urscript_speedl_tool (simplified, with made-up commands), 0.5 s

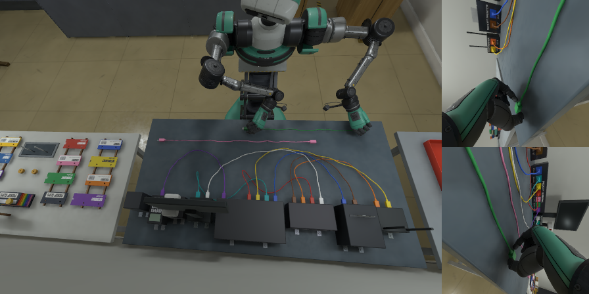R 70 927 528, -70 72 5, -7 0 -100, 11, tips 14 29 124, 15 66 125, 6 44 73, -10 40 65, -21 39 59. L 635 927 494, 69 72 -6, 7 1 100, 14, tips 14 -26 124, 15 -67 125, 6 -43 74, -10 -40 66, -22 -39 60. Base. Camera 939, -8 91 41, 100 8 0

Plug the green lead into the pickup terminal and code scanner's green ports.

right: speedl(in_tool([0.000, -0.001, 0.000, 0.00, 0.00, 0.00]), a=5)
right: rq_move(255)
right: set_thumb([0.000, 0.017, -0.005])
right: set_index([0.002, -0.017, -0.006])
right: set_middle([0.000, 0.000, -0.009])
right: set_ring([0.000, 0.000, -0.008])
right: set_little([0.001, 0.001, -0.005])
left: speedl(in_tool([0.000, 0.000, 0.000, 0.00, 0.00, 0.00]), a=5)
left: rq_move(242)
left: set_thumb([0.000, -0.007, 0.000])
left: set_index([0.000, 0.011, 0.000])
left: set_middle([0.000, 0.000, 0.000])
left: set_ring([0.000, 0.000, 0.000])
left: set_little([0.000, 0.000, 0.000])
set_base([0.000, 0.000, 0.000])
